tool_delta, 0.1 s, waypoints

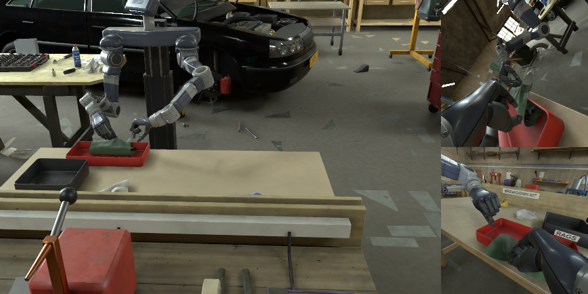R -538 852 1967, 57 81 -13, 12 -24 -96, 0, tips 14 41 125, 19 54 127, 4 51 125, -13 47 122, -28 49 110. L -408 833 1886, -47 88 -5, 76 38 -53, 5, tips 15 -32 124, 15 -62 125, 7 -43 74, -10 -40 66, -22 -39 60. Base. Camera 1744, 0 43 90, 100 1 0

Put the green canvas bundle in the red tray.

R503497502t503526489i501482493m501494497r500501500l500500500 L501500500500500499501t500500500i500500500m500500499r500500500l500500500 B500499500
